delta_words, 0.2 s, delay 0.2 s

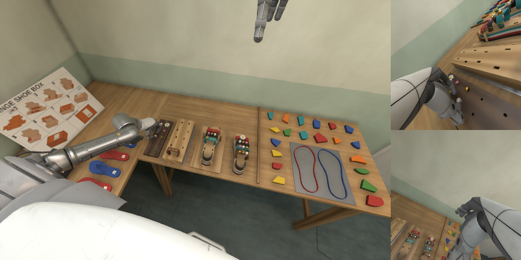R 140 139 399, 0 100 0, 41 0 91, 104, tips 9 -10 133, 25 112 135, 7 113 135, -11 113 131. L -224 746 551, 4 100 5, -62 6 -78, 11, tips 17 -31 122, 18 -70 124, 7 -47 80, -11 -43 71. Base. Head 24 52. Camera 762, 0 79 62, 100 0 0

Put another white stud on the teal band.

R right 0 tipaway 0 L right 1 down 13 ccw 1 close 9t501494500i501508500m500500500r500500500
